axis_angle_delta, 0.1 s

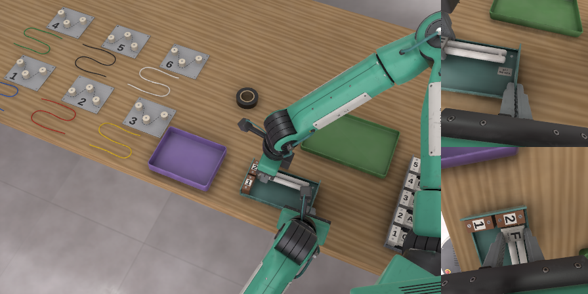R 494 -349 28, 12 3 -99, 21 -98 0, 31. L 350 -317 23, 16 -69 -70, -98 -22 0, 2. Camera 182 247 1229, 32 -42 -85, -81 -58 -2

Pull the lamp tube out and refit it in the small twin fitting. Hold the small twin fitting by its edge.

right position: 0.6 0.0 0.1; rotation: 0.01 -0.97 -0.25 1.2; gripper: 0.1
left position: -0.5 0.0 0.0; rotation: -0.11 0.24 -0.96 0.8; gripper: 0.0
